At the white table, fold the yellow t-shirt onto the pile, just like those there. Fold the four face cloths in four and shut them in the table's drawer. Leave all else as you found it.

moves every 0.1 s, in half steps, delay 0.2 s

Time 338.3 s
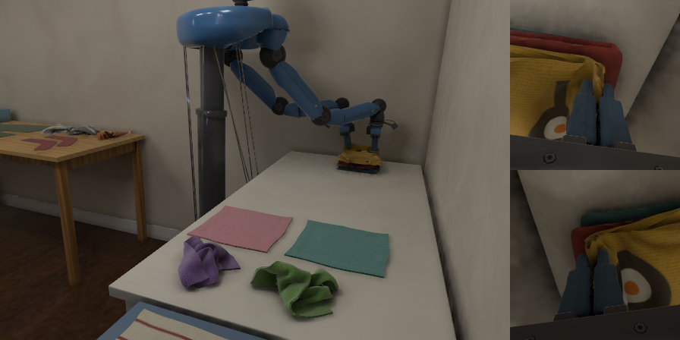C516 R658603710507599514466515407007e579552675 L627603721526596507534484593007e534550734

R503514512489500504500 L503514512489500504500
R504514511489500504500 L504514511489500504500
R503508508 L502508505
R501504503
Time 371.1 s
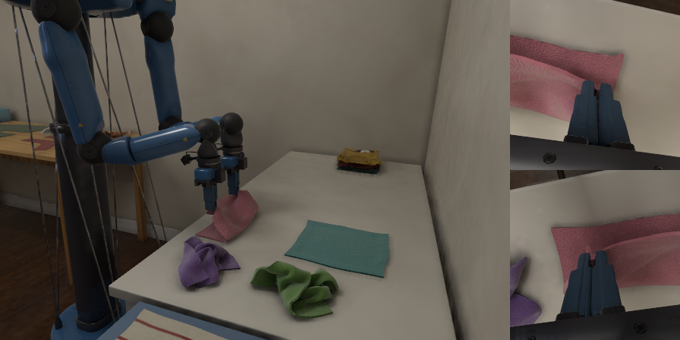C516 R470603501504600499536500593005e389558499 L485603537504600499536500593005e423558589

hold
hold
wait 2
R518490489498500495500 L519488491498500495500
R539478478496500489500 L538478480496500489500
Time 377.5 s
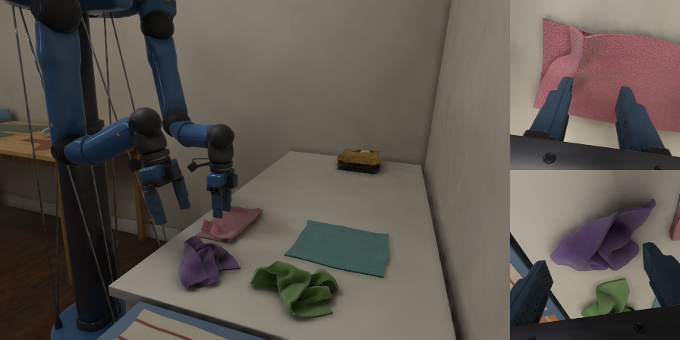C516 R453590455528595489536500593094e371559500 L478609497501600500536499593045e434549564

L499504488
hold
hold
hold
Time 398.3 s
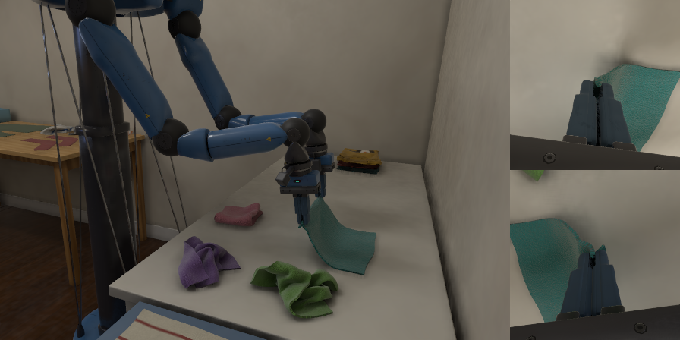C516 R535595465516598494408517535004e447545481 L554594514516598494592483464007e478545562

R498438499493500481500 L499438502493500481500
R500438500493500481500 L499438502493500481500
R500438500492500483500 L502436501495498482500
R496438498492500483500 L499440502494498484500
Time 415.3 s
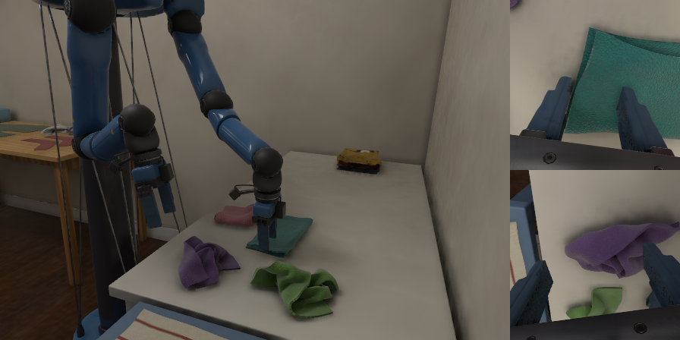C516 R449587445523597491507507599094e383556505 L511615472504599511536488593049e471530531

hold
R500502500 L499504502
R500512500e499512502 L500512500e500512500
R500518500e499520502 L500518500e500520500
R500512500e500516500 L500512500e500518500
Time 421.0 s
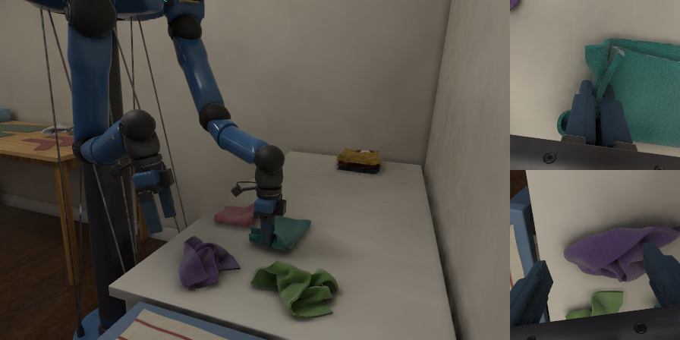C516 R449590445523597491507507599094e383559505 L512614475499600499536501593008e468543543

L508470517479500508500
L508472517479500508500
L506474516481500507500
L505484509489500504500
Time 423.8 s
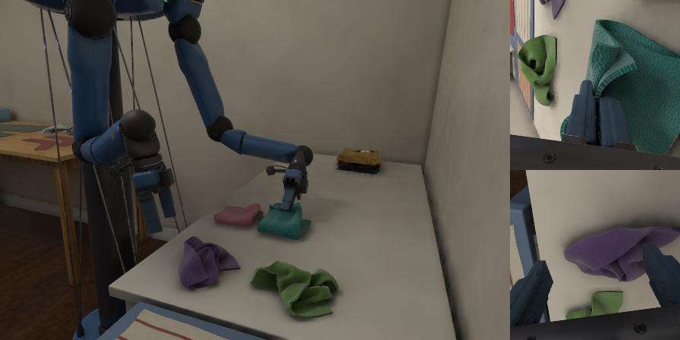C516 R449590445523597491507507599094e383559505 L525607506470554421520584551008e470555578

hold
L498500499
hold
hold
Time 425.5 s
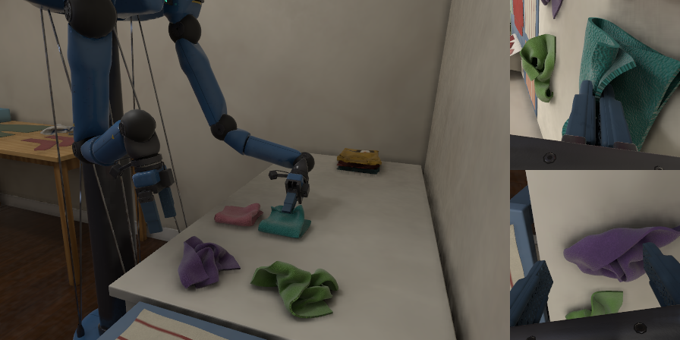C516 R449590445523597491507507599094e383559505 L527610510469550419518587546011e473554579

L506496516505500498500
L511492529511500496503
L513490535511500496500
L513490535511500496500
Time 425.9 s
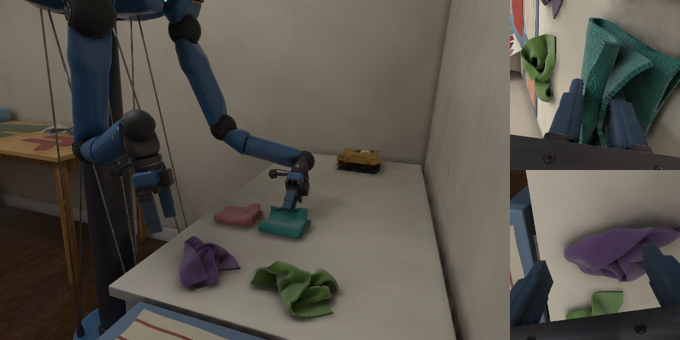C516 R449590445523597491507507599094e383559505 L528609513470552420519585549029e472555580

L513490535511502494500
L510490531514500493503
L494484517519498491500
L478478501524498487500
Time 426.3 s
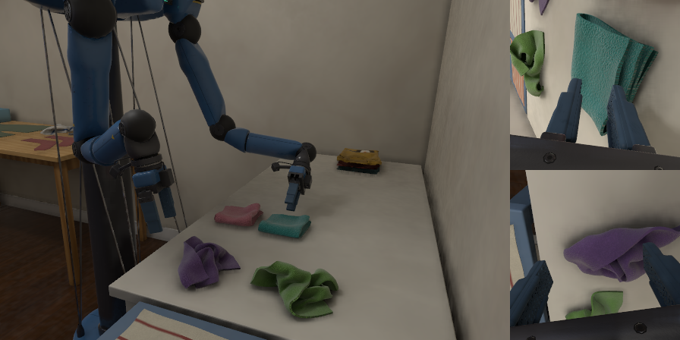C516 R449590445523597491507507599094e383559505 L531607520472560425522580556032e471556581

L469476495525496483500
L469474495526496481504
L469474495525496483500
L471474496525496483500
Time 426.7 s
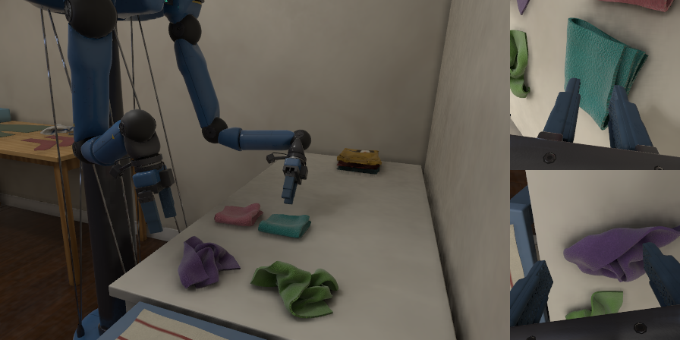C516 R449590445523597491507507599094e383559505 L527603521480574436528567568032e462558581

L471476496525496483500
L471474496527496484504
L471474496527496484500
L473474496523496484500
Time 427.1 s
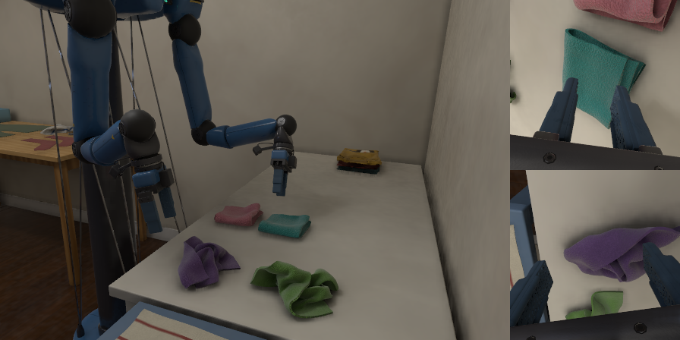C516 R449590445523597491507507599094e383559505 L520596520494589454533545583040e452561581

L484484497513498491500
hold
hold
hold
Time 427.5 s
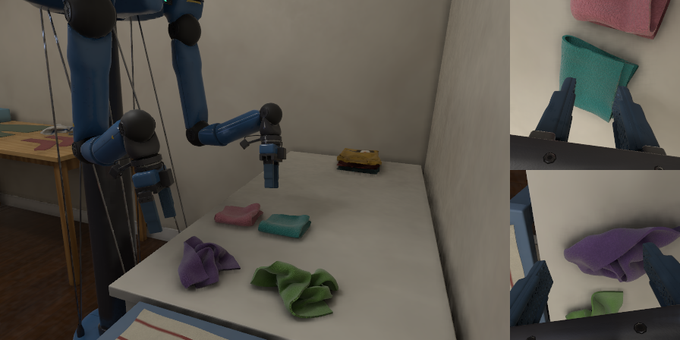C516 R449590445523597491507507599094e383559505 L515592519504594467535530589040e450561581

hold
hold
B499498500
B495492500
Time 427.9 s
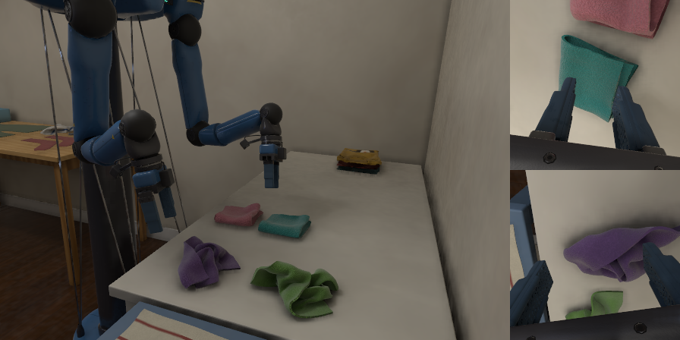C516 R449590445523597491507507599094e383559505 L515592519503594467535530589040e450561581

B489485500
B483477500
B479471499
B477466499
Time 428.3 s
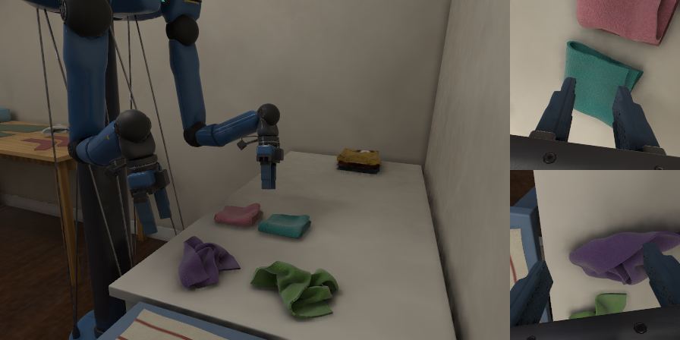C516 R443590441522597491507508599094e377559501 L510592516503594466535531589040e444561577

B475464500
L500500500 B475464500
B476466500
B479469500
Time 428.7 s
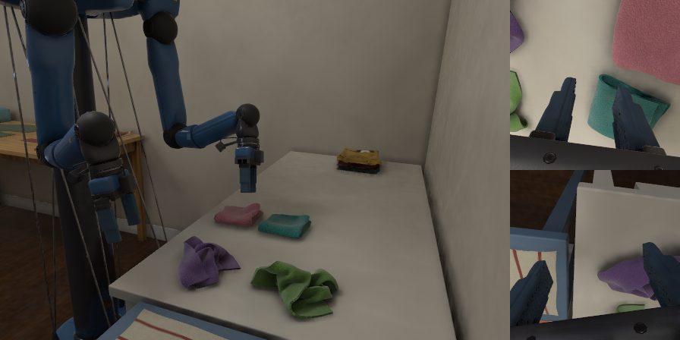C516 R426590429523597491508507599094e361559490 L493592504503594467535530589040e428561566

B482474500
B487481499
B492489499
hold
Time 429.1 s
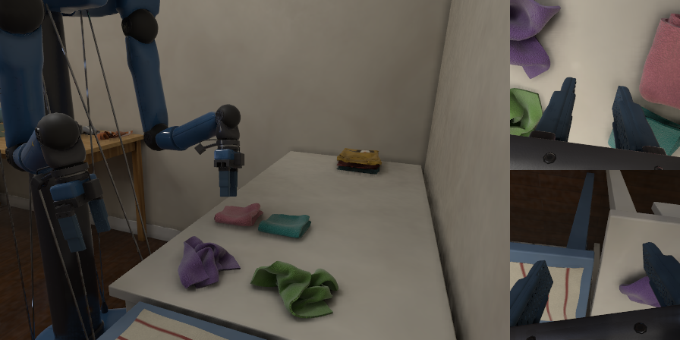C516 R415590422523597491508507599094e351559483 L482592496503594467535530589040e418561559

hold
hold
hold
hold
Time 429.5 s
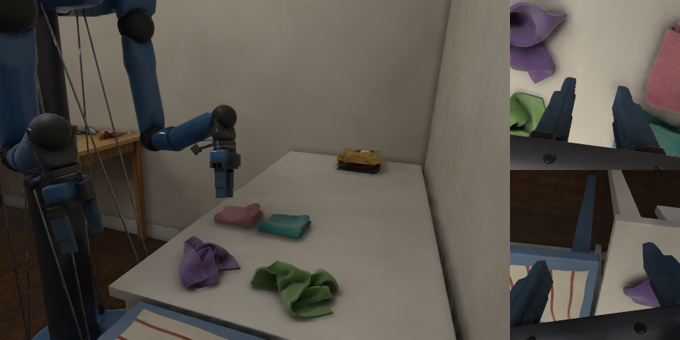C516 R414590421523597491508508599094e348559481 L481592496503594467535530589040e415561557

hold
hold
hold
hold
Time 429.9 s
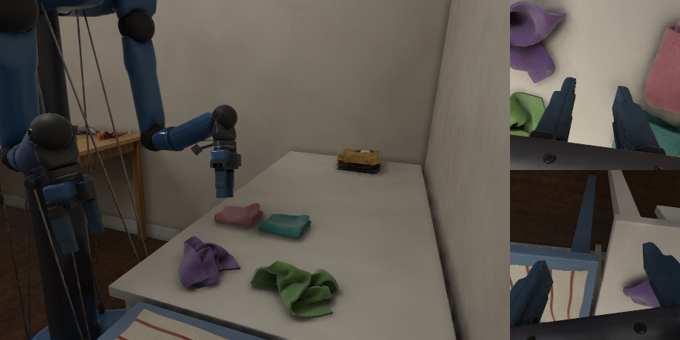C516 R413590421523597491508507599094e348559481 L480592495503594467535530589040e415561557

hold
R521500492497486501496 L490506489505510498503
R542502484496472505492 L478512477510520498506
R549502481496468505500 L475514473510524498500
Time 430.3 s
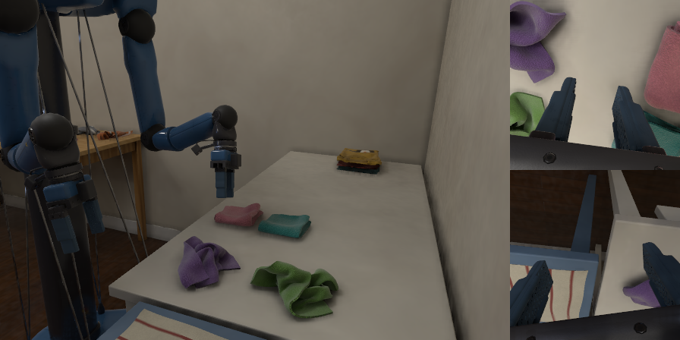C516 R414590421523597491506508599094e348559481 L480592495503594467536530588040e415561557

R550502481496468505487 L477516474511524496508
R550500483496470505500 L477516474511524496500
R549500485496470505496 L476514476510524498503
R549500485496468505500 L476512476510522498500
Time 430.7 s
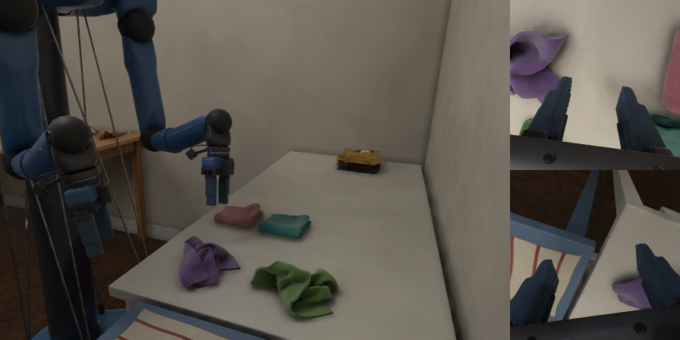C516 R427591416521598493479511597081e358562470 L474596488500597476554520581048e416560553

R548502482496468505496 L476514476511522496503
R549502481496468505500 L477514474511524496500
R549502481494468504495 L479514475512524499503
R550500483494470504500 L478514477512524499500
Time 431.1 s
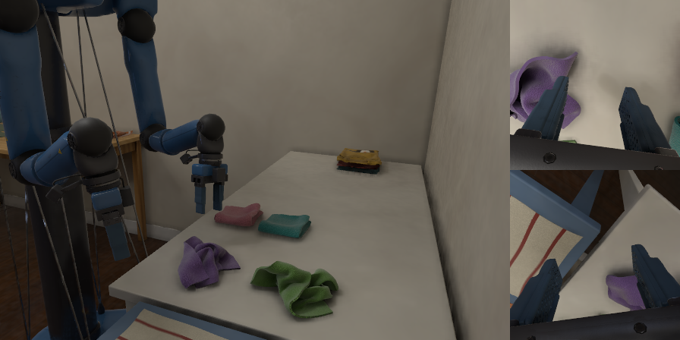C516 R437591412518598495455513588073e368562461 L469599483499599484569512572054e417560549

R549500485496470505496 L478514477511522496500
R548500482496468505500 L476514476511522496500
R548500482496468505496 L477514474510524498505
R548502482494468504500 L477514474510524498500
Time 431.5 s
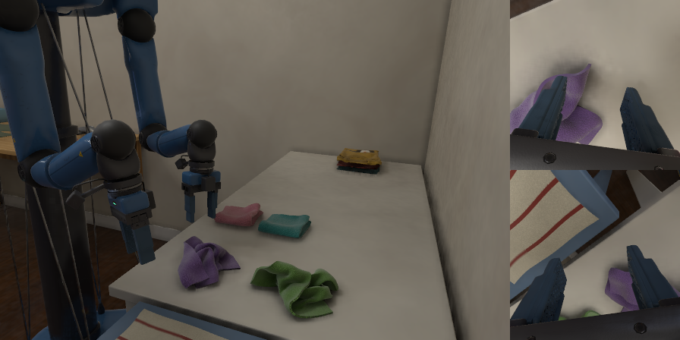C516 R449592409516599495435514574064e378561455 L464603478499600493580505559057e418558545

R545502483494472504500 L480512477510522498500
R528500491497484503500 L489506486505512498500
hold
hold
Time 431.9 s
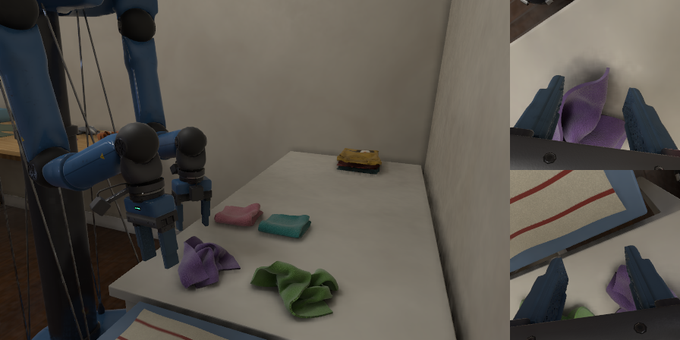C516 R458592405514599495421514560060e386558450 L460605473500600500588500547062e418557540

R497498501 L497498501500500500500
hold
L500500500
hold
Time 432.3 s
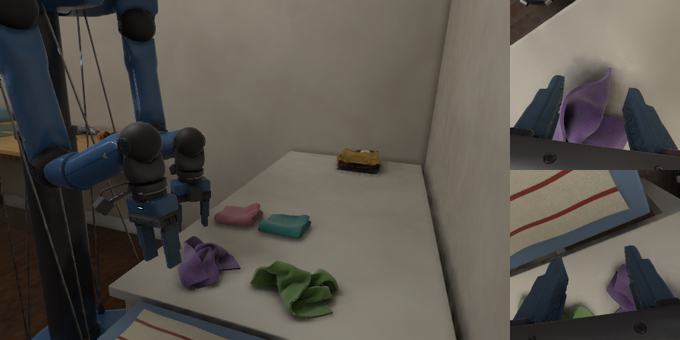C516 R457592405514599494421515559060e386558450 L460605473500600500589500547062e418557540

R498500499
R498500499
hold
hold
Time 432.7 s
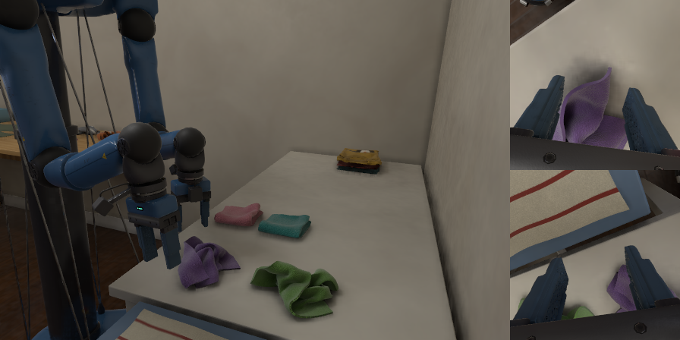C516 R457592405514599494421514560060e386558450 L460605473500600500588500547062e418557540

L509516509
L517532515
L513536510
L505532504
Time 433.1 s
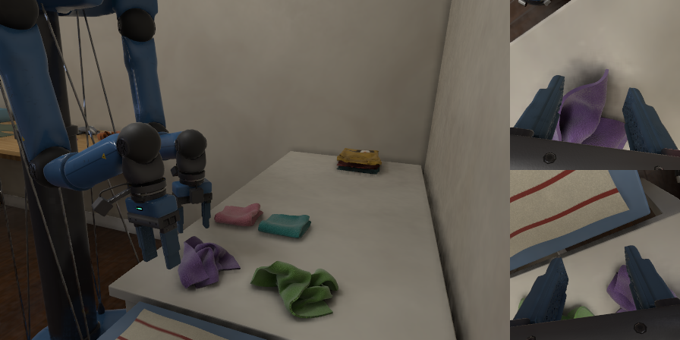C516 R457592405514599494421514560060e386558450 L462609474500600500588500547062e418557541

L500528500
L498528499
L498528499
L500526500
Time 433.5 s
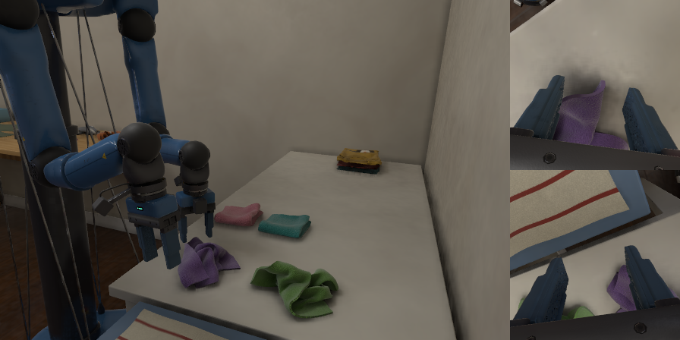C516 R457592405514599494421514560060e386558450 L462616475500600500588500547062e418558541

L500516500
hold
hold
L499498502498500499468
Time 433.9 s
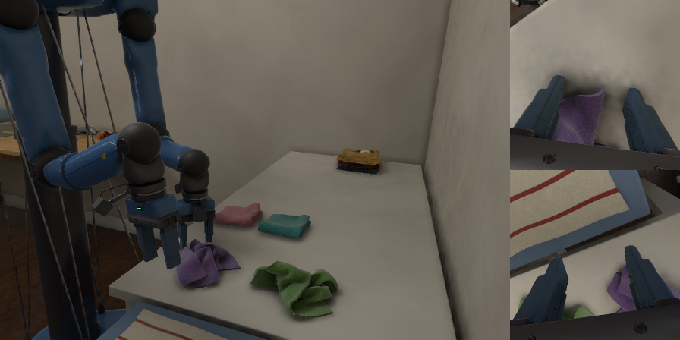C516 R457592405514599494421514560060e386558450 L462620475500600500588500547062e418558541

L499500502
hold
hold
hold
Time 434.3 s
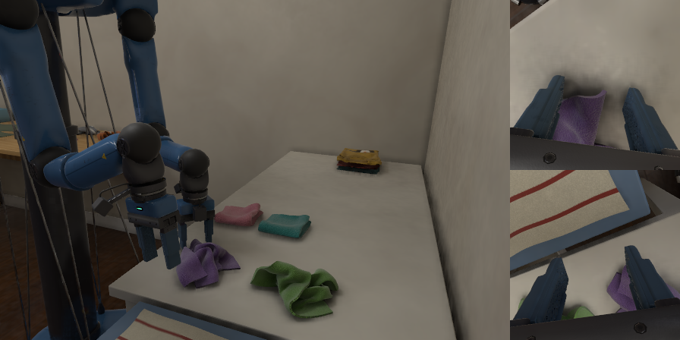C516 R457592405514599494421514560060e386558450 L462620475500600499588500547055e418558542

hold
L500498500500500500490
L500498500500500500490
L500500500500500500490
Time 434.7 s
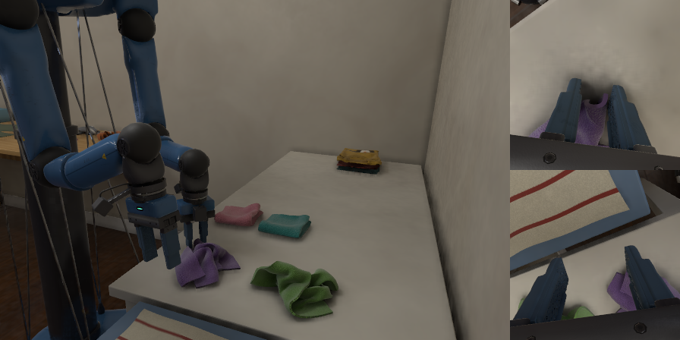C516 R457592405514599494421514560060e386558450 L462620475500600499588500547019e418558542

L500500500500500500490
L500500500500500500490
hold
L500500500500500500493
L500500500500500500495
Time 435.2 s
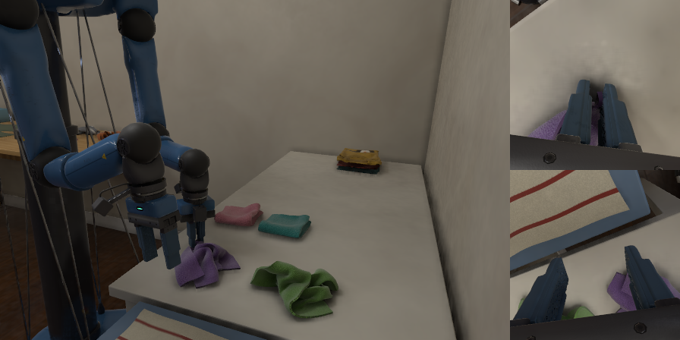C516 R457592405514599494421514560060e386558450 L462620475500600499588500547009e418558542

L500500500500500500495
L500498500500500500495
hold
hold
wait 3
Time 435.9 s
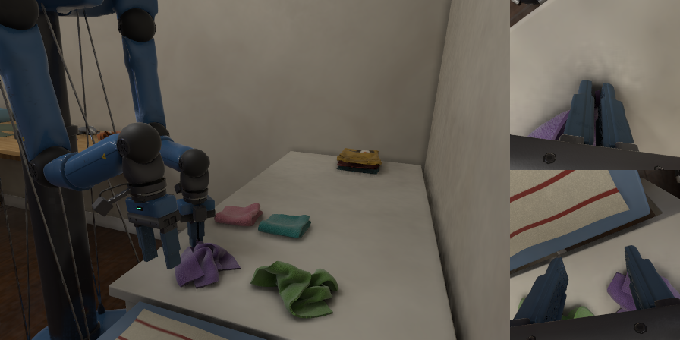C516 R457592405514599494421514560060e386558450 L462620475500600499588500547005e418558542

hold
hold
L500500500500500500490
hold
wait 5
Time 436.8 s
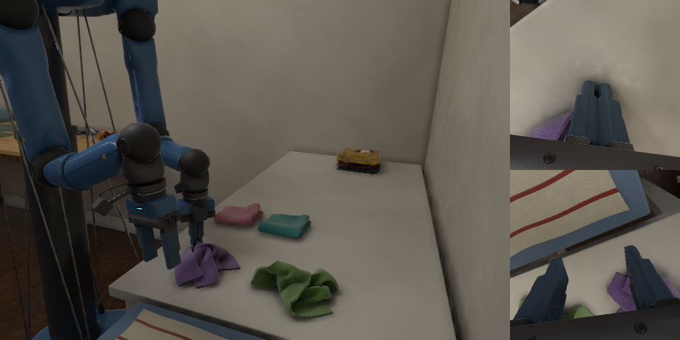C516 R457592405514599494421514560060e386558450 L462620475500600499589500547004e418558542

R505500509500498500500 L501484507500506500500
R512500517 L500466513502510501500
R513498519 L501460516503510499500
R514498522500500500497 L503462517501510498500
R520498529502502501500 L508472521501514498500
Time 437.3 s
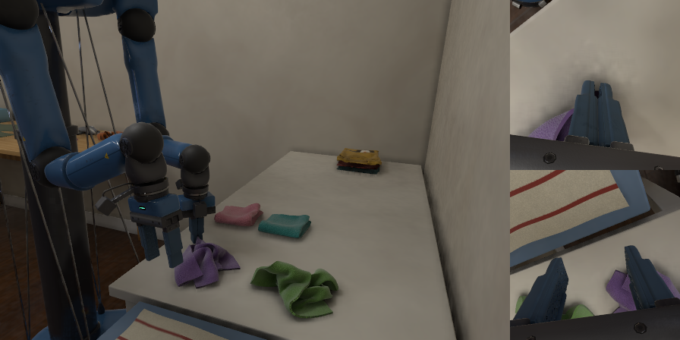C516 R459592407514599495420514559060e386558451 L462615476500600500591500542004e418558543

R526500534502504501500 L512482526501518498500
R530500536502504501500 L515484525501518498500
R530498536502504501494 L515484525499518497500
R529498538502506501500 L514486526499518497500
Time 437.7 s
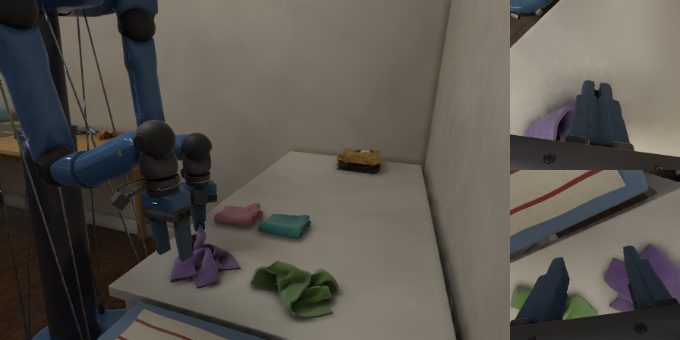C516 R464592414513599495421513560057e389558452 L464609481501600500595499532004e417559546

R527500537502506501497 L514486526501518498500
R527500537500504500500 L514486526501518498500
R529498538500504500497 L512486526499518497500
R529498538502506501500 L514486526500518496500
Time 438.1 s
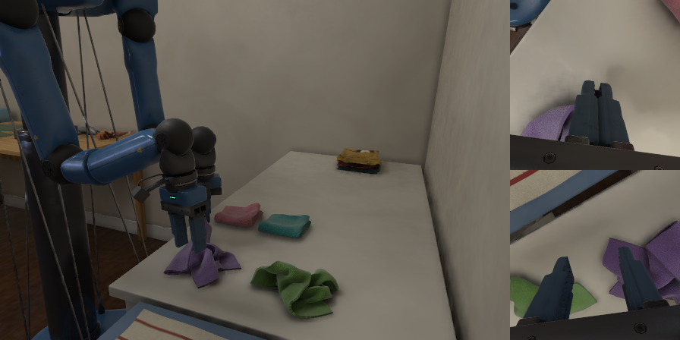C516 R470592422512599495424512564048e392557453 L468606487503600500598497518004e416560549

R526500534 L513486524500518496500
R515500520502502501500 L507492514
R506498507
L500500500
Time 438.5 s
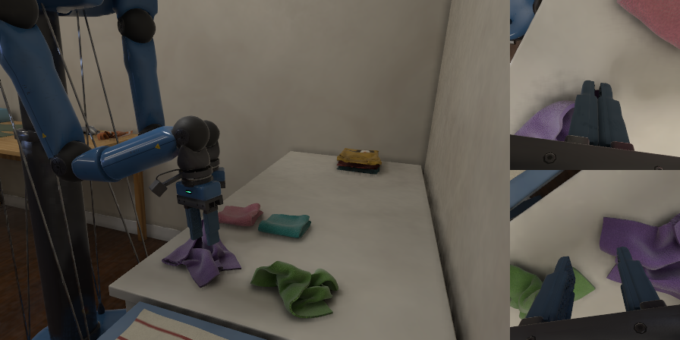C516 R476592430511599496426511566045e396556455 L471603492505600498600495506004e415560551

L501498498500502500500
R498500499
hold
hold
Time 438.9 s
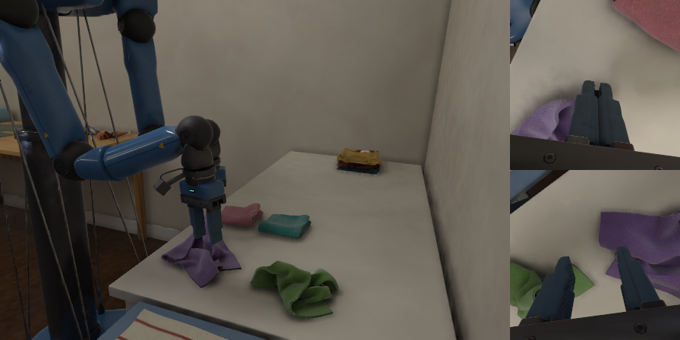C516 R476592430511599496426511567045e396556455 L471603492505600498600495505004e415560551

hold
L498500499
hold
hold
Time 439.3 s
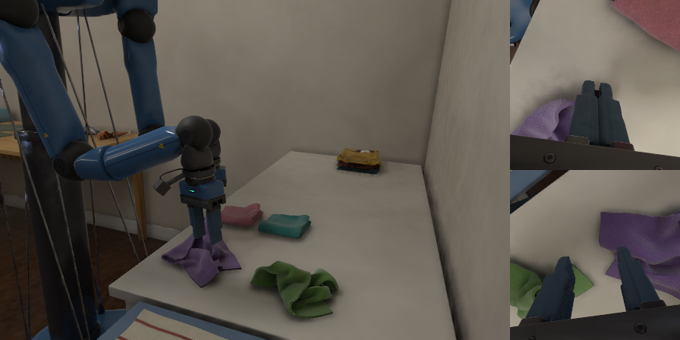C516 R476592430511599496426511566045e396556455 L471603492505600498600495505004e415560551

hold
R515522529500494504497
R531546556503486508494
R537554563502484510500
R537552563502484510491
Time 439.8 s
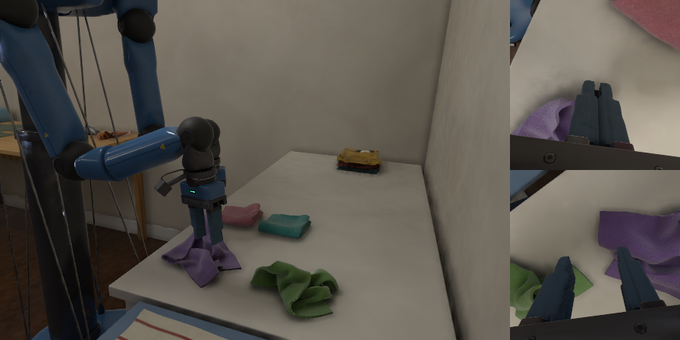C516 R479596434509600497424509564045e399555456 L471603492505600498600495505004e415560551

R535554562502482510500
R531548556503484508500
R519528535503490503500
hold
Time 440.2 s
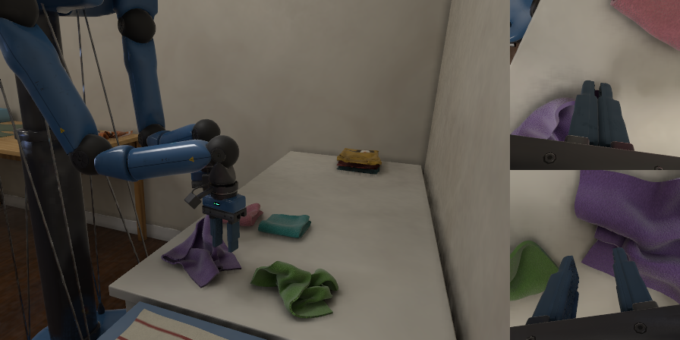C516 R487608448501600499416501553036e408551459 L471603492505600498600495505004e415560551

R499500502
hold
hold
hold
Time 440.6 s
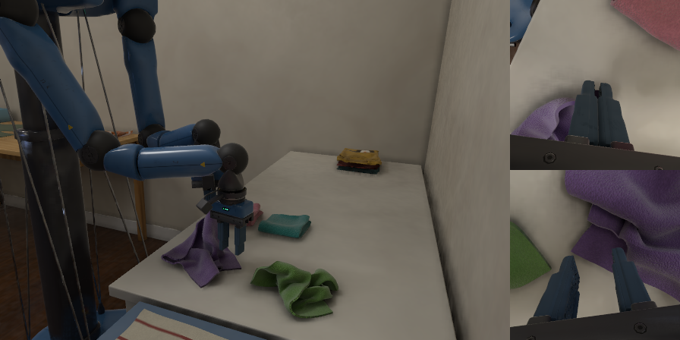C516 R488610451500600500414500551036e409550460 L471603492505600498600495505004e415560551

R502528501
R501552503
R498538504
R499512502
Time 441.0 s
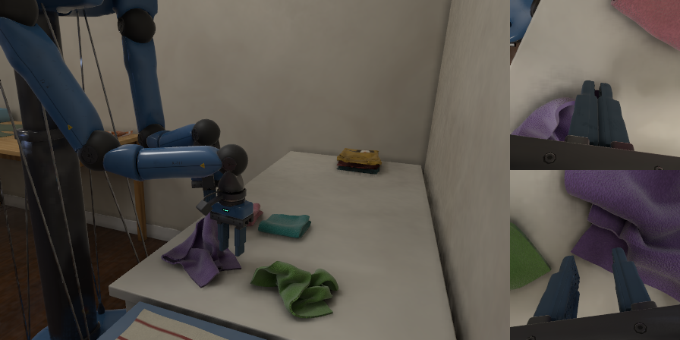C516 R488615451500600500414500551036e409550460 L471603492505600498600495505004e415560551

R500500500
hold
R500500500
R500508500
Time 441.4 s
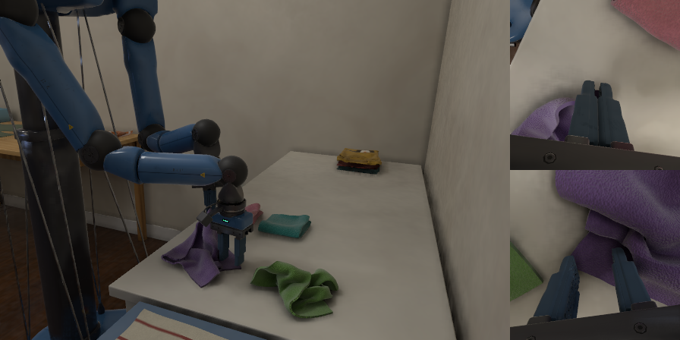C516 R488618452500600500414500551036e409550460 L471603492505600498600495505004e415560551

R500516500
R500516500
R500510500
R500508500
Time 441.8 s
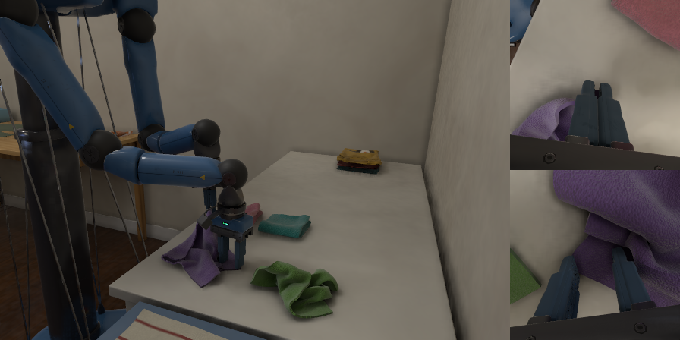C516 R488620452500600500414500551036e410550460 L471603492505600498600495505004e415560551

R500508500500502500490
R500508500500502500490
R498508499500500500490
R498506499
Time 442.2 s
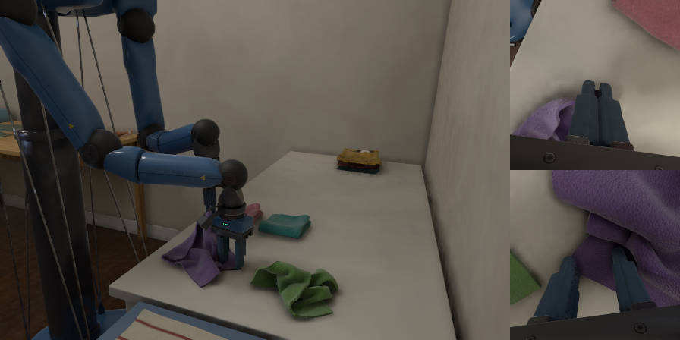C516 R488620452500600500415500552036e410550460 L471603492505600498600495505004e415560551

hold
hold
R500506500500500500492
hold
R498506499500500500492
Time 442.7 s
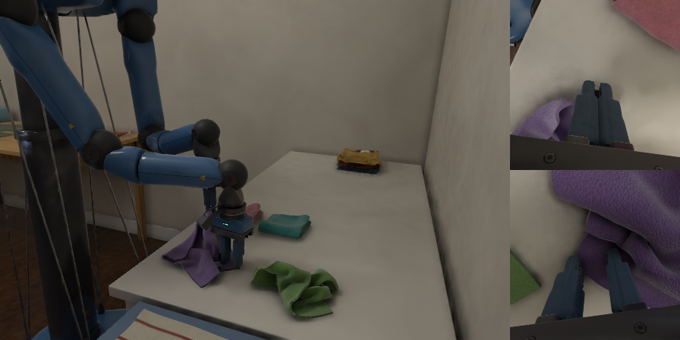C516 R488620452500600500414500552021e410550460 L471603493505600498600495505004e415560551

hold
R498508499500500500494
R498506499500500500494
R498506499
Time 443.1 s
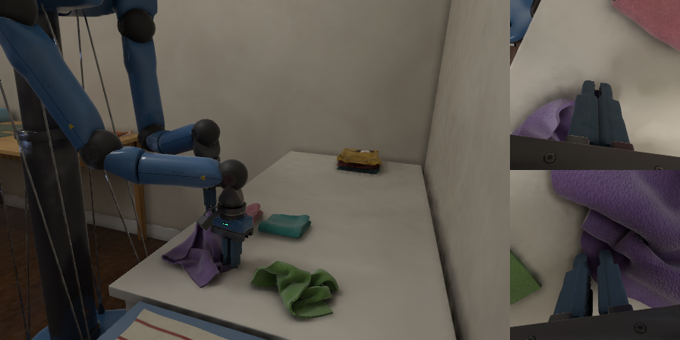C516 R488620452500600500414500552007e410550460 L471603493505600498600495505004e415560551

hold
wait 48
R497486497498504499500 L504494502500502500500
R496466494499510497500 L507488503499506497500
R499456493498512495495 L510484502499506497500
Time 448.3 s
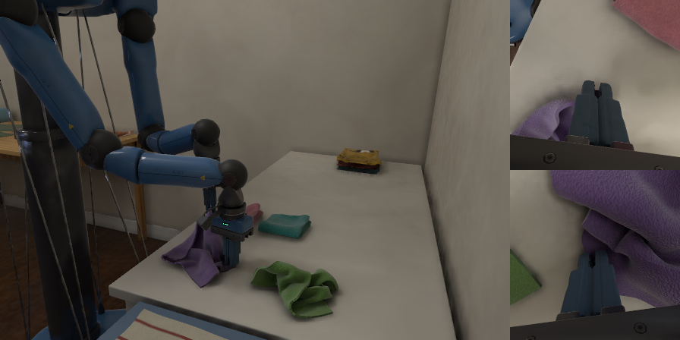C516 R488620452501600500415501552004e409550460 L471603493505600498600495505004e415560551

R497452492498512495500 L510482502500506496500
R495458496498512495500 L510482502498508495500
R496478498
L502496501
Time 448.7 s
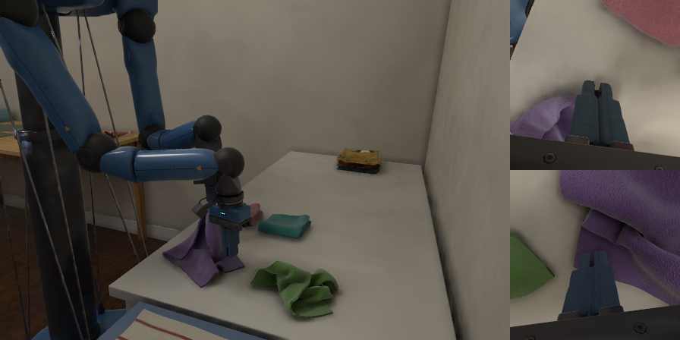C516 R488611450504600499419504559003e406552460 L473600493507600498600493501004e416560551

hold
R500500500
hold
hold
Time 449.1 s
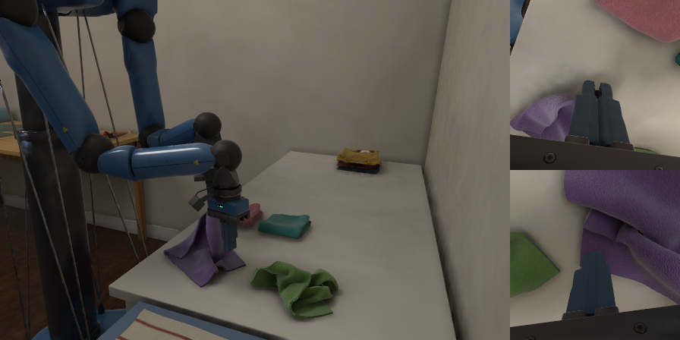C516 R488609450505600498421505561000e405552460 L473598493508600497600492499004e415560551

hold
hold
R502502501501500503529
R502504501502498505540
